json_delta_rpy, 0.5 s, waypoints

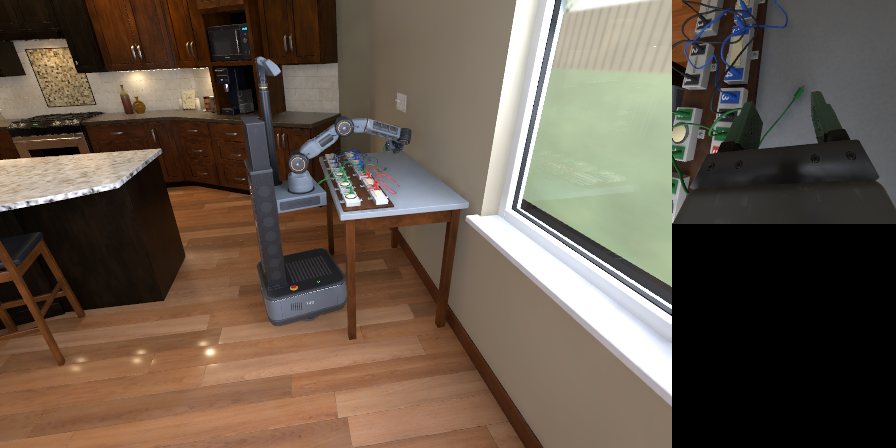R 618 -21 969, -3 82 -58, 100 -2 -9, 61. Base. Camera -354 -1822 1499, 29 85 -45, 94 -34 -4

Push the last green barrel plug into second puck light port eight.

{"arm": {"position": {"x": 21.7, "y": -6.2, "z": -19.7}, "rotation": {"roll": 7.5, "pitch": -4.8, "yaw": 1.1}}}
